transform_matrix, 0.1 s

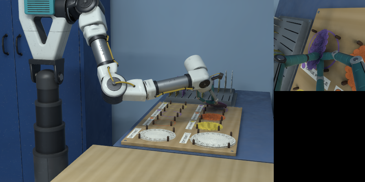R 263 -715 845, 72 -20 -67, -64 18 -75, 0, tips 0 -6 199, 4 4 199, -4 5 199. Base. Camera -1578 -878 1300, 94 27 -22, 28 -96 0
matrix: -0.267 -0.641 0.719 0.263 -0.964 0.182 -0.196 -0.715 -0.005 -0.746 -0.666 0.845; gripper: 0.000; thumb: 0.000 -0.006 0.199; index: 0.004 0.004 0.199; middle: -0.004 0.005 0.199
base: 0.000 0.000 0.000

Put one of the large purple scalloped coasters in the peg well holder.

matrix: -0.269 -0.642 0.718 0.265 -0.963 0.181 -0.199 -0.715 -0.002 -0.745 -0.667 0.816; thumb: 0.000 -0.004 0.198; index: 0.002 0.002 0.198; middle: -0.001 0.003 0.198
